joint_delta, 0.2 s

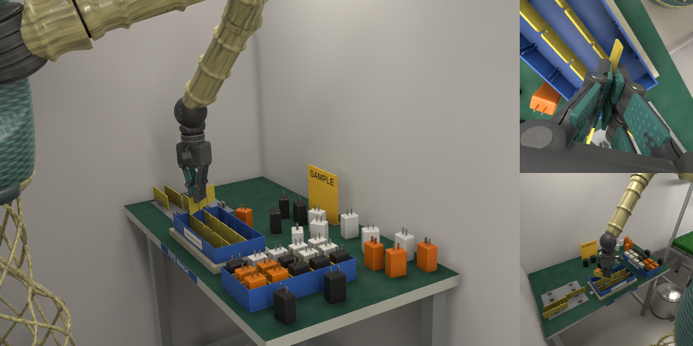R joints 110 32 33 122 -99 -42 69, 570 -160 134, 0 1 -100, -27 96 1, 2. Torso joints 845. Base. Camera -500 -1354 674, 71 64 -29, 66 -75 -5

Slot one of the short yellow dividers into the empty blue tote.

R506561478525465486638498 T501 B500500500
